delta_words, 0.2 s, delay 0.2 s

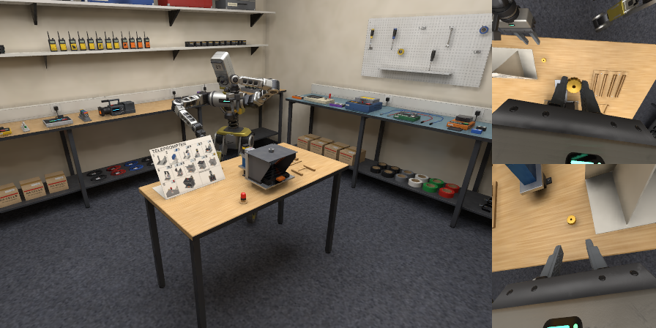R -257 775 2003, 47 77 -43, -74 7 -67, 44. L -79 488 2088, 0 100 0, 87 0 50, 25. Base. Camera 874, 0 39 92, 100 1 0

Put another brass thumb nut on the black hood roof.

R right 52 down 37 near 53 tipnear 7 ccw 7 tipright 1 L up 1 close 25 B500500500
